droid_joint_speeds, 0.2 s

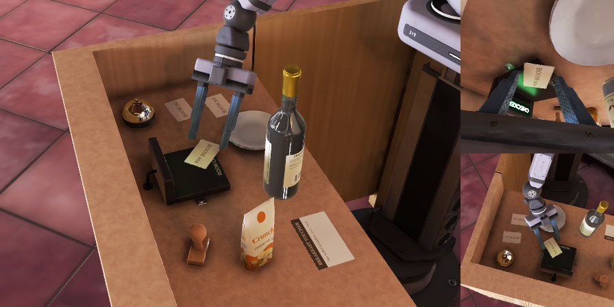R joints 29 59 83 -116 -35 68, 626 -154 794, 52 30 -80, -49 87 1, 66. Torso joints 792. Camera 1130 620 1593, -43 -60 -67, -81 58 1

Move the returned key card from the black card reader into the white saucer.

[0.04, 0.07, 0.03, 0.11, 0.02, -0.17, 0.49, 0.000]
